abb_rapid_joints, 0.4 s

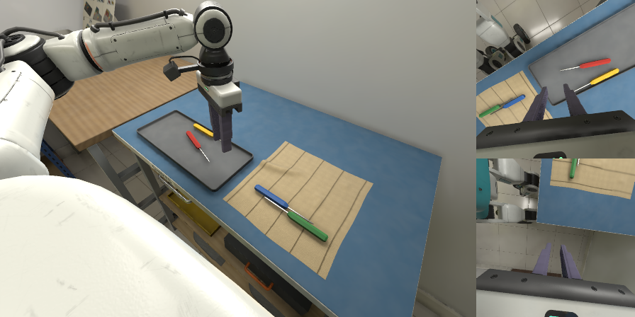R joints 115 56 -96 125 -70 94 -16, 347 -212 938, 0 1 -100, 100 -7 0, 24. L joints 94 64 -84 108 95 -98 19, 430 319 888, 0 -1 -100, 42 91 -1, 41. Torso joints 264. Base. Camera 135 48 1234, 56 41 -72, 60 -80 0
T_ROB_R: MoveAbsJ [115.0,56.1,-95.5,125.2,-69.9,93.9,-16.5], vmax, fine, tool0;
T_ROB_R: g_MoveTo 24.0;
T_ROB_L: MoveAbsJ [94.0,64.2,-84.1,107.5,94.8,-98.2,19.0], vmax, fine, tool0;
T_ROB_L: g_MoveTo 41.5;
Set_torso [263.7];
Set_base [0.0,0.0,0.0];

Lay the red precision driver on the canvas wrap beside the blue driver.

T_ROB_R: MoveAbsJ [115.0,56.0,-95.6,125.2,-69.8,94.0,-16.5], vmax, fine, tool0;
T_ROB_L: MoveAbsJ [95.1,70.0,-85.8,99.3,93.4,-98.6,44.5], vmax, fine, tool0;
